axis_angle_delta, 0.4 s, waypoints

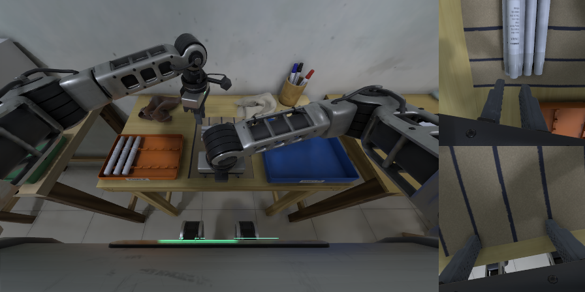R 296 -5 17, 17 0 -99, -1 -100 0, 90. L 476 65 73, 1 0 -100, -97 24 -1, 22. Base. Head 0 56. Camera 111 0 440, 56 0 -83, 0 -100 0

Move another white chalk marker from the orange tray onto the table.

left position: -2.0 9.1 0.9; rotation: 0.00 0.02 -1.00 28.3
base: 0.0 0.0 0.0
head: -0.1 -0.1
